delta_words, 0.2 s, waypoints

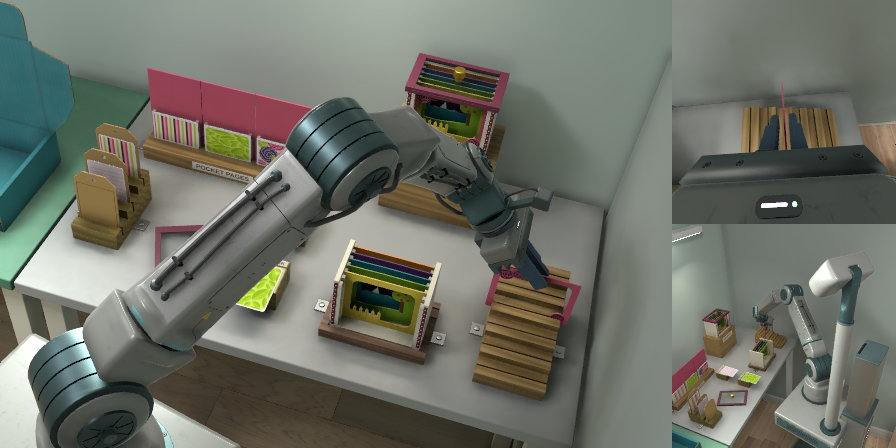R 375 1010 903, 64 75 -16, -29 4 -96, 13. Camera 1158, 5 71 70, 100 -7 0

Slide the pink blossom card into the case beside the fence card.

R left 1 up 1 away 1 tipaway 0 close 13
